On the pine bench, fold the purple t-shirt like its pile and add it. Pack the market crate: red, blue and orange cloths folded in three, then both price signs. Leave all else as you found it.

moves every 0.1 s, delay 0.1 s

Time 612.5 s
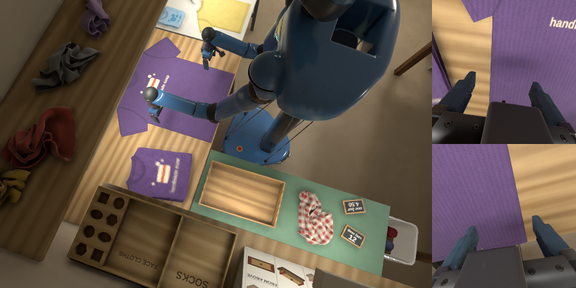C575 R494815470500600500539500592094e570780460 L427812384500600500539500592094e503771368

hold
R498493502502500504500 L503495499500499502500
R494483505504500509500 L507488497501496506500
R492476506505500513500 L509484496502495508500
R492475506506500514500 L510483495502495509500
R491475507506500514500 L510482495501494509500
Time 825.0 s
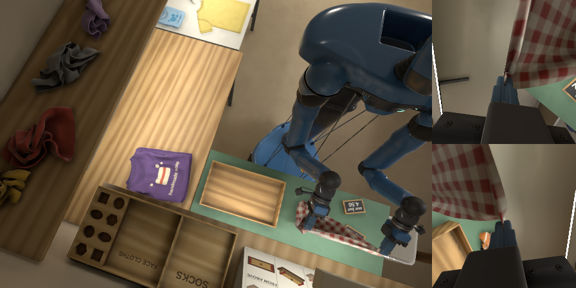C575 R598761234475557422483418445003e603789329 L673761210474557422517582555002e695792303

hold
hold
hold
hold
hold
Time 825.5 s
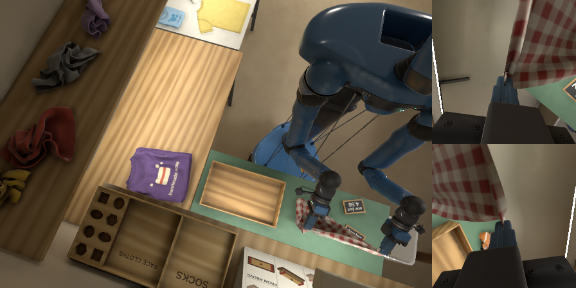C575 R599761234475557422483418446003e603789330 L673761210474557422517582554002e695792303

R500496501e500496500 L501495500e500496500
R500490501e500490500 L501489500e500490500
R500483500e500483500 L500483500e500483500
R500477500e500479498 L500477500e500479498
R500472500e501477495 L500472501e499477494
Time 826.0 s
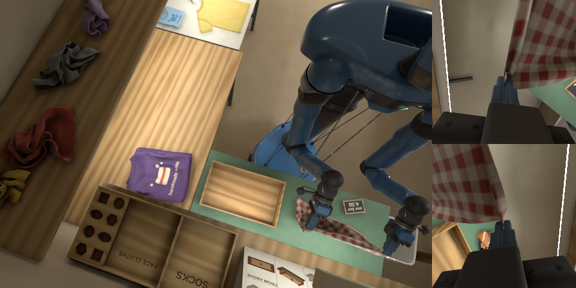C575 R599754234475557422483418446003e603783329 L673754210474557422517582554002e695785302

R499475501e501478497 L500475501e500479497
R499479501e500480500 L500480500e500480500
R500481500e500481501 L500481500e500481501
R500480500e500480500 L501480500e500480501
R500480501e500480501 L501480500e500480502
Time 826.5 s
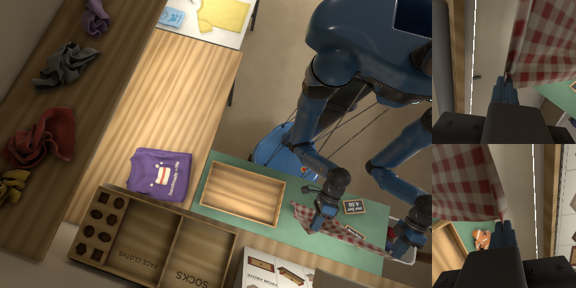C575 R599741234475557422483418446003e603771328 L673741210474557422517582554002e695774301

R500480501e500480501 L500480500e500480501
R500480500e500480501 L500480500e500480501
R500480500e500480500 L500480500e500480501
R500481500e500480501 L500481500e500481502
R500485501e499482504 L500484501e501481505
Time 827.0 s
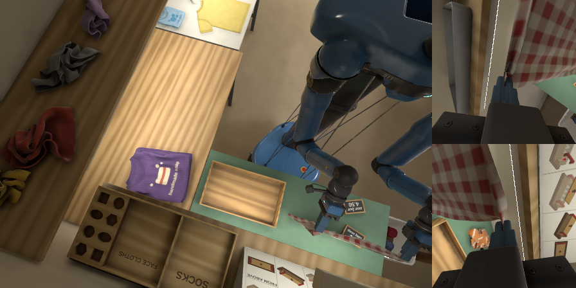C575 R599730234475557422483418446003e603760328 L673730210474557422517582554002e695762301

R500491501e499488505 L500491501e501487507
hold
hold
hold
R499499499
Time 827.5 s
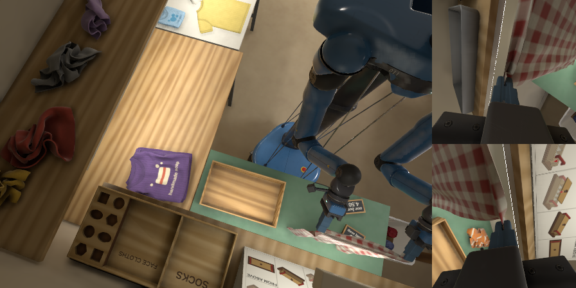C575 R599728234475557422483418445003e603757330 L673728211474557422517582554002e695759303

hold
hold
hold
hold
hold
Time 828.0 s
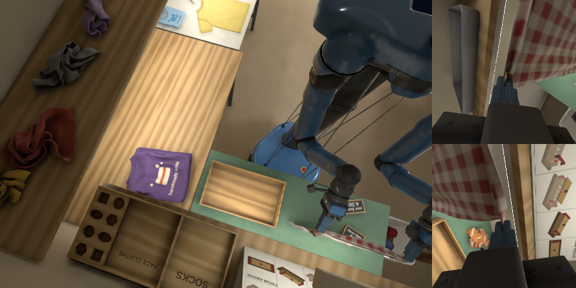C575 R598728234475557422483418446003e603757330 L673728210474557422517582554002e695759303

hold
hold
hold
hold
hold
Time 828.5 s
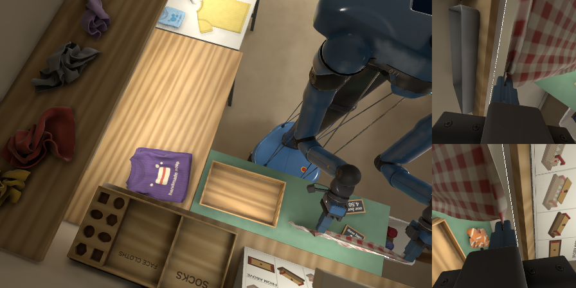C575 R598728234475557422483418446003e603757330 L673728210474557422517582554002e695759303

hold
hold
hold
hold
hold
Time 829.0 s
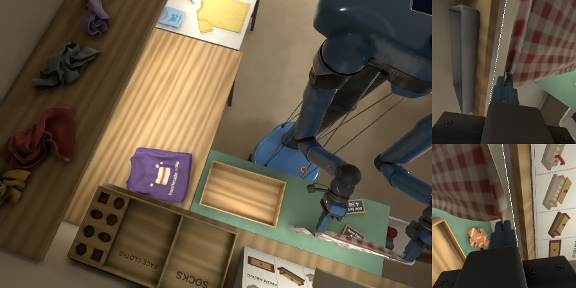C575 R598728234475557422483418446003e603757330 L673728210474557422517582554002e695759303

hold
hold
hold
hold
hold
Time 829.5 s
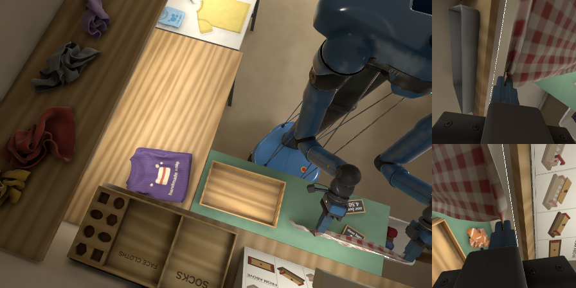C575 R598728234475557422483418446003e603757330 L673728210474557422517582554002e695759303

hold
hold
hold
hold
hold
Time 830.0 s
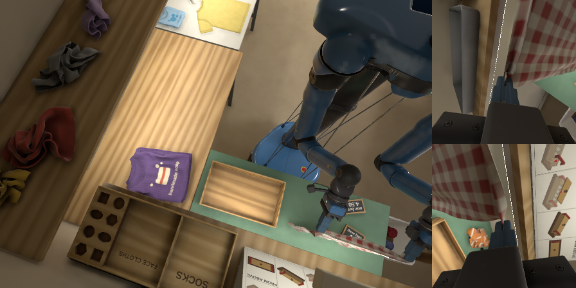C575 R598728234475557422483418446003e603757330 L673728210474557422517582554002e695759303

hold
hold
hold
hold
hold
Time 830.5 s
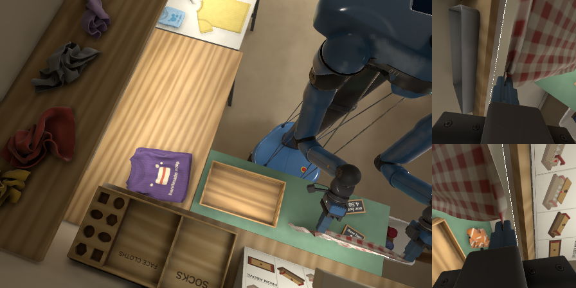C575 R598728234475557422483418446003e603757330 L673728210474557422517582554002e695759303

hold
hold
hold
hold
R497489494498500501500 L498489494498500500500
R495479488496500501500 L496479487496500501500
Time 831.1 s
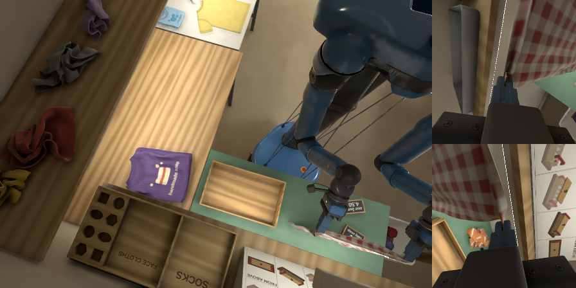C575 R598728234475557422483418446003e603756328 L673728210474557422517582554002e695759301

R494476485496500501500 L494476485495500501500
R493477486496501501500 L494476486495500501500
R494477488495501502500 L495476487496500502500
R495476490495500502500 L496477489496500502500
R494476492495500502500 L495476492495500501500
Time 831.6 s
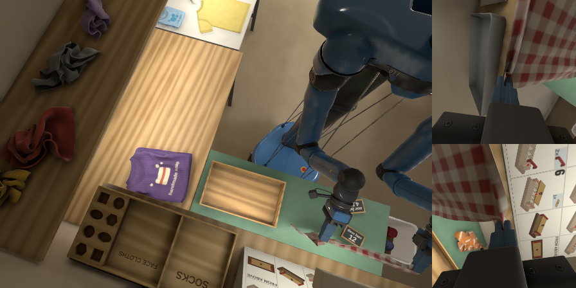C575 R595715226473550417485413453003e604752318 L669715202473550418515587547002e692754289

R492476494496500501500 L493476494495500501500
R487476496496500501500 L488476496496499501500
R482477498496500501500 L483477498496499501500
R479483502496500501500 L480483501496500501500
R479490505497500501500 L480490504497500501500
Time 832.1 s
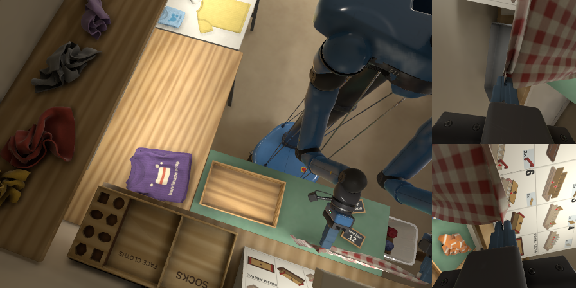C575 R589702224472543414487410459003e601748312 L663702200472543414513590541002e687750282

R479496507 L480495507
R480499507 L480498508
R479499508 L479499508
R477499509 L477500508
R475500509 L475500509
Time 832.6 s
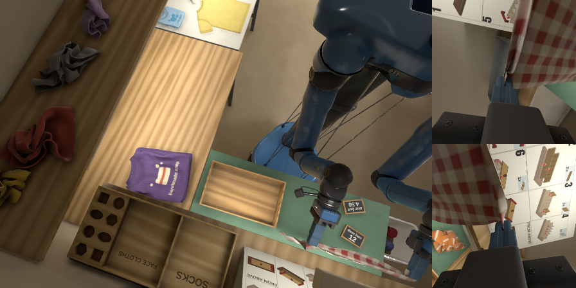C575 R577701227472541413487409461003e594749313 L651701203472541413513591539002e680750284

R473500510 L474500510
R472500512 L473499511
R474500512 L474499511
R484499508 L484499508
R495499503
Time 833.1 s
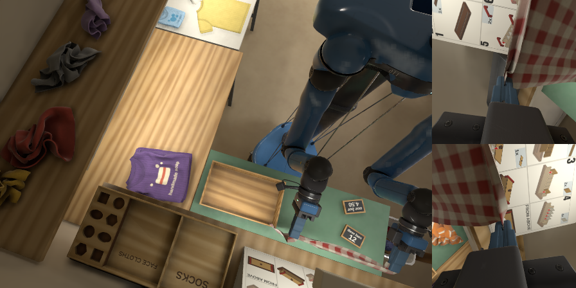C575 R563701233472541413487409461003e586750316 L637701209472541413513591539002e672749287

hold
hold
hold
R499500500 L500500500
hold
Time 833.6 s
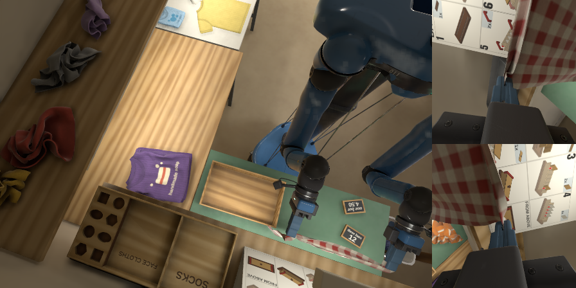C575 R563701233472541413487409461003e586750316 L637701209472541413513591539002e672749287

hold
hold
B499497500
B497491501
B494485501
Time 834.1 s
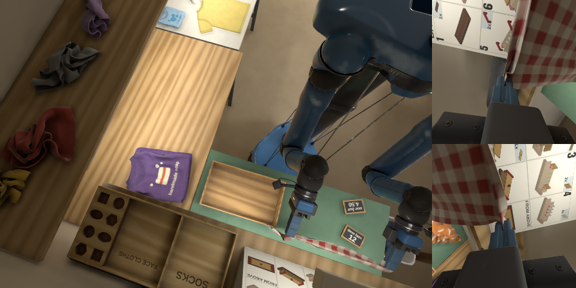C575 R562701233472541413487409461003e585750317 L637701209472541413512591539002e671749289

L497498503499500500500 B492479501
B490472501
B488467502
B486463502
B485459503
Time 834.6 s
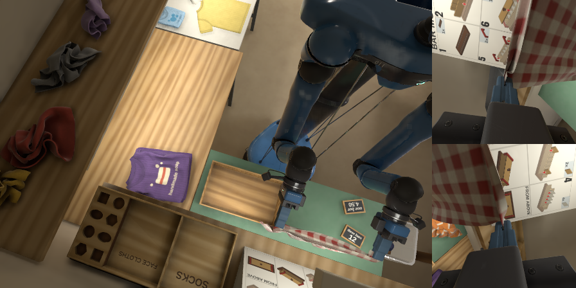C575 R551701243473541413487409461003e572750327 L625701219472540413512591539002e658749299

B484455503
B483454503
B483452503
B483452503
B483452502
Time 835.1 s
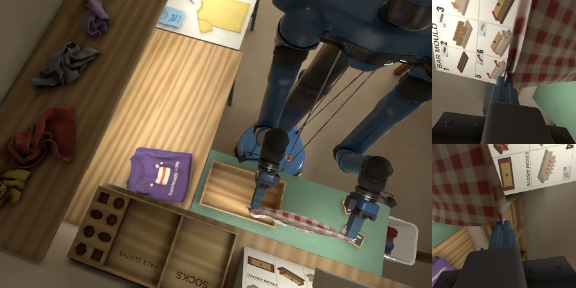C575 R531701258474541413488409461003e551750343 L606701235473540413512591539002e637749316

B483454502
B484456503
B485459503
B487463502
B488468502
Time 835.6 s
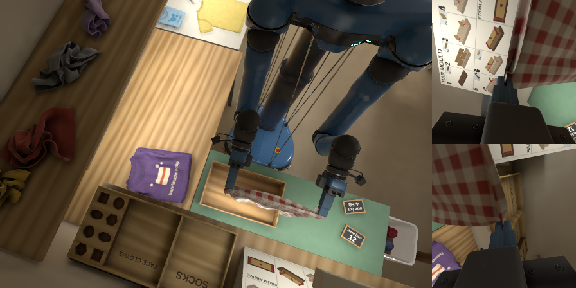C575 R511701273474541412488409461003e531750358 L586701251474540412512591539002e618749332

B490473502
B492479501
B495486500
B497493500
hold
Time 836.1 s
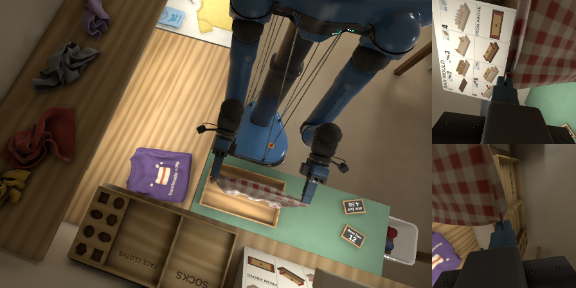C575 R501701281475541412488409461003e523750364 L576700259475540412511591539002e610749338

hold
hold
hold
hold
hold
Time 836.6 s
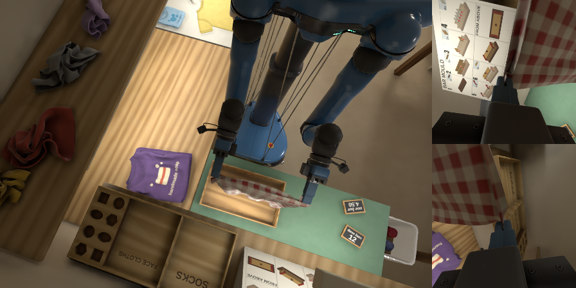C575 R502701280475541412488409461003e523750364 L578701258474541412511591539002e610749338

hold
L501500500
hold
hold
hold
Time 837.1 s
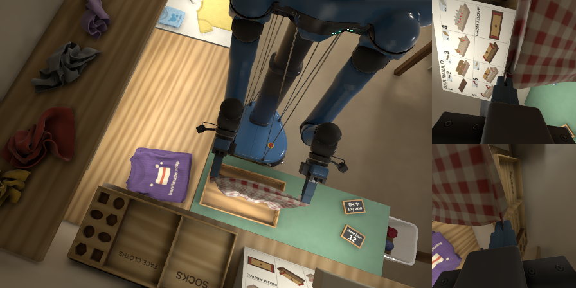C575 R502701280475541412488409461003e523750364 L577701259474541412511591539002e610749339

hold
hold
hold
hold
hold
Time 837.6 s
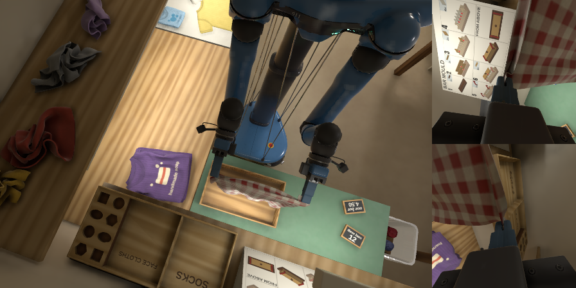C575 R502701280475541412488409461003e523750364 L577701259474541412511591539002e610749339

hold
hold
hold
hold
hold
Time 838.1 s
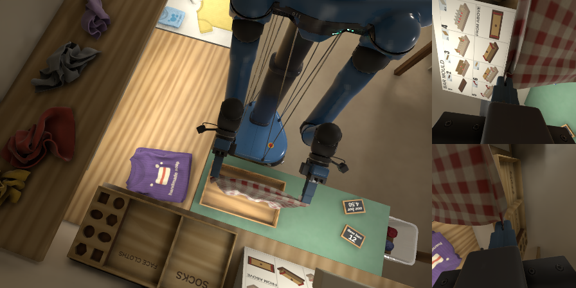C575 R502701280475541412488409461003e523750364 L577701259474541412511591539002e610749339

hold
R500501498 L500506497501500500500
R500502496501501500500 L499512494
R500503495502501500500 L498514493501500499500
R500504495502500500500 L499514494501501499500
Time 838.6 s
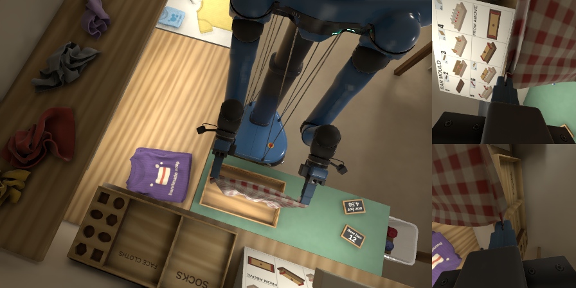C575 R502702279474542413488409460003e523749363 L577704257474542413512591540002e611751340

R499505495502500500500 L499515494502501499500
R499506495502501499500 L499515495502500500500
R499509496502500499500 L499515496502500500500
R499513497502500499500 L499515496502500499500
R499516497502500500500 L499515496502500499500
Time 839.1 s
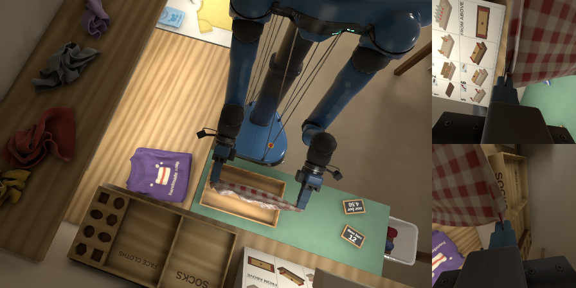C575 R502706276475546415487411456003e523750364 L576713254474546415513589544002e614752342

R499517496502500500500 L499516496502500499500
R498517496502500499500 L499515496502500499500
R498517496502500499500 L499514496502500499500
R498515494502500499500 L498513494502499500500
R497512492 L498513492502499500500
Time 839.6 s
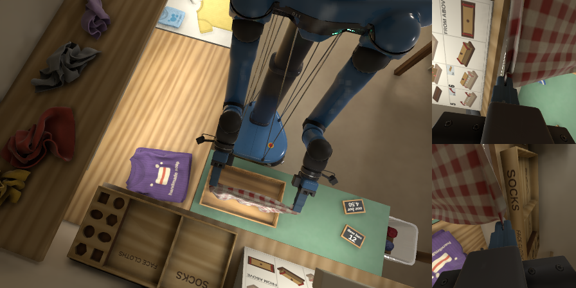C575 R501716274475550417486413452003e524752368 L575721251475549417515587547002e615754344

R496511489501500500500 L497511489
R496510487502500500500 L496510487501500499500
R496510486 L496510486
R496510487501500500500 L497510487501500500500
R497511491 L498510490501500500500
